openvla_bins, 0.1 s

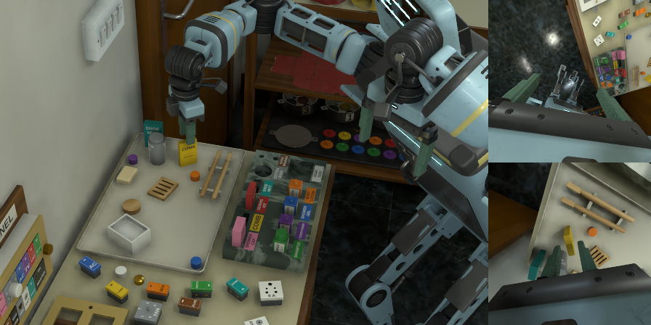R -138 -68 1870, -2 76 65, 43 59 -68, 31. L 252 -20 1309, -3 76 65, -68 -49 54, 110. Base. Camera 1255, 3 -76 -64

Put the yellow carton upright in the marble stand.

128 132 131 127 127 129 57 128 128 128 128 128 128 255 128 128 128
